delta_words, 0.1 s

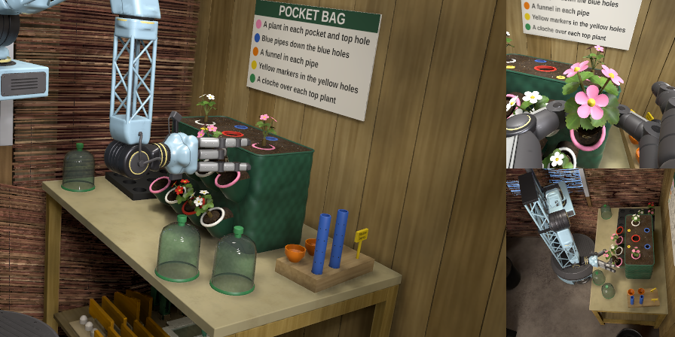R -52 386 1538, 69 2 73, 73 -10 -68, 7, tips 0 -17 158, 30 95 176, 0 13 160, -30 105 172. Camera 682, 3 27 96, 99 -11 0

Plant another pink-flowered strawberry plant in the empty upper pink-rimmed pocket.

R left 1 down 6 near 1 ccw 1 tipright 1 close 7t500503499i500500500m500494497r500504497
